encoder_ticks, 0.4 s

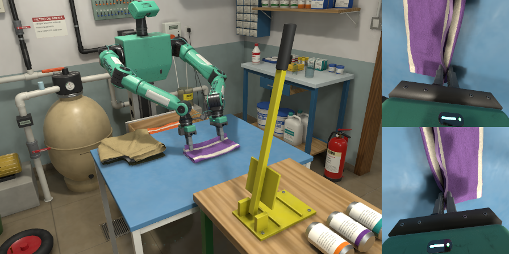R joints 85 7 -114 51 -90 58 -42, 791 -66 850, 24 0 -97, 97 0 24, 8. L joints 64 15 -66 58 50 -79 -52, 784 127 849, 25 2 -97, -97 0 -25, 10. Torso joints 675. Base. Camera 2031 -688 1586, -81 41 -41, 47 88 -5
3013,2131,752,2625,1029,2706,1568,8,2771,2217,1298,2705,2618,1155,1462,10,675,0,0,2048

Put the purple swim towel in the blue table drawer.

3083,2156,750,2693,1058,2744,1587,6,2817,2242,1297,2765,2653,1091,1484,7,674,0,0,2048
